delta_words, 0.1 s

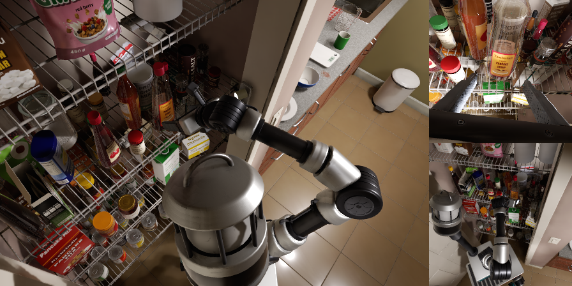R -54 716 552, -46 72 51, 74 0 67, 94. Camera 1248, 7 84 54, 100 -8 0

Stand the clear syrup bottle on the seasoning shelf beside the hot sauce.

R right 17 up 2 near 19 tipaway 0
